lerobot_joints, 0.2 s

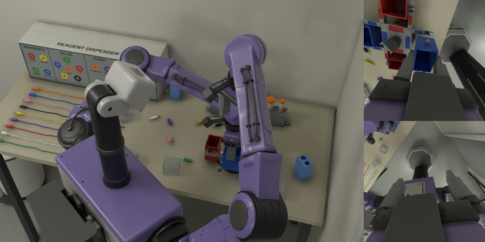R joints 165 30 66 87 32 -148 115, 334 -131 560, 0 0 -100, 0 -100 0, 94. L joints 109 22 70 93 -45 -92 39, 498 40 172, 0 0 -100, -82 -58 0, 45. Torso joints 749. Base. Camera -264 -684 1414, 42 55 -72, 78 -63 -2
{"right_j1.pos": 164.7, "right_j2.pos": 30.2, "right_j3.pos": 66.0, "right_j4.pos": 86.6, "right_j5.pos": 31.7, "right_j6.pos": -147.9, "right_j7.pos": 115.3, "right_grip.pos": 100, "left_j1.pos": 108.9, "left_j2.pos": 21.9, "left_j3.pos": 70.3, "left_j4.pos": 92.8, "left_j5.pos": -45.3, "left_j6.pos": -92.2, "left_j7.pos": 38.7, "left_grip.pos": 48, "t1.pos": 748.7, "forward.pos": 0.0, "left.pos": 0.0, "turn_left.pos": 0.0}

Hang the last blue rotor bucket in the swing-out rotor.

{"right_j1.pos": 164.7, "right_j2.pos": 30.2, "right_j3.pos": 66.0, "right_j4.pos": 86.6, "right_j5.pos": 31.7, "right_j6.pos": -147.9, "right_j7.pos": 115.3, "right_grip.pos": 100, "left_j1.pos": 108.9, "left_j2.pos": 22.0, "left_j3.pos": 70.3, "left_j4.pos": 92.9, "left_j5.pos": -45.3, "left_j6.pos": -92.1, "left_j7.pos": 38.6, "left_grip.pos": 38, "t1.pos": 748.7, "forward.pos": 0.0, "left.pos": 0.0, "turn_left.pos": 0.0}
